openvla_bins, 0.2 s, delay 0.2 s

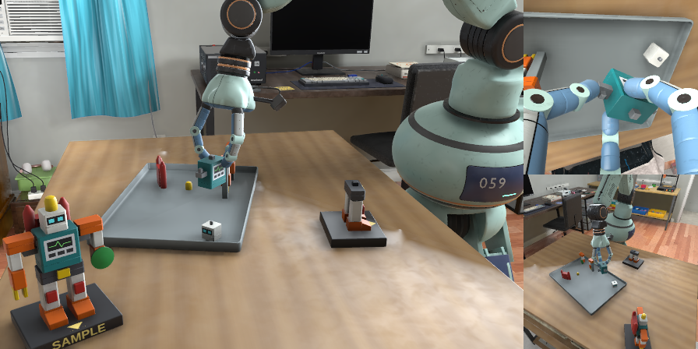R -76 -31 963, -16 98 14, -49 5 -87, 29, tips 0 -21 146, 20 11 146, -21 12 146. Base. Camera 423, 1 -94 -35

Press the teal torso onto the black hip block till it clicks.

162 123 120 127 104 118 26 128 128 128 128 128 128 128 128 128 128 128 128
